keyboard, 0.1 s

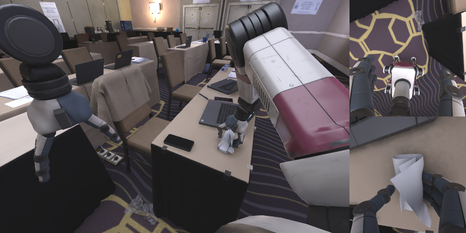R 265 494 536, -17 98 10, 84 20 -50, 53, tips 0 -36 145, 23 37 146, 0 35 146, -23 38 147. L -213 250 230, 0 100 0, 80 0 60, 126, tips 0 76 145, 23 -74 147, 0 -74 147, -23 -74 147. Camera 519, 0 55 83, 100 0 0

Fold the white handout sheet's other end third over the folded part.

R> a1 z8
